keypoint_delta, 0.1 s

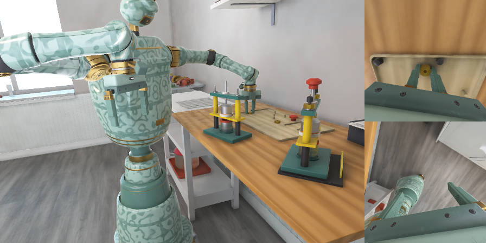R -159 161 642, 1 100 0, -55 0 -84, 110. L 359 343 1279, 0 100 0, 100 0 8, 27. Base. Camera 1241, -2 28 96, 100 7 0

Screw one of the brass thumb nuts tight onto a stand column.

R500500500 L496475495489501499509501501 B500500500
